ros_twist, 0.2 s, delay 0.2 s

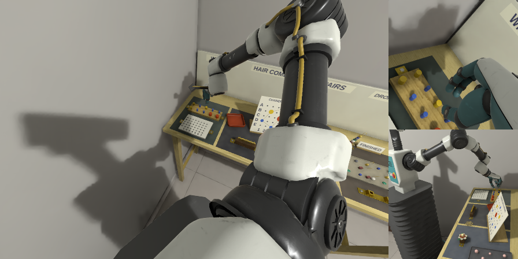R 490 -512 947, 11 -8 -99, 80 -58 14, 20, tips 15 29 124, 23 64 125, 6 64 125, -10 40 66, -22 39 60. Base. Head -40 49. Camera 71 -56 1435, 47 -42 -77, -64 -76 2

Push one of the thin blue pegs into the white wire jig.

twist: {linear: {x: -0.049, y: -0.090, z: 0.016}, angular: {x: -0.08, y: -0.07, z: -0.22}}
gripper: {position: 0.020}
thumb: {thumb_x: 0.000, thumb_y: 0.000, thumb_z: 0.000}
index: {index_x: 0.000, index_y: 0.000, index_z: 0.000}
middle: {middle_x: 0.000, middle_y: 0.000, middle_z: 0.000}
ring: {ring_x: 0.000, ring_y: 0.000, ring_z: 0.000}
little: {little_x: 0.000, little_y: 0.000, little_z: 0.000}
cmd_vel: {linear: {x: 0.000, y: 0.000}, angular: {z: 0.00}}
head: {pan: 0.00, tilt: 0.00}
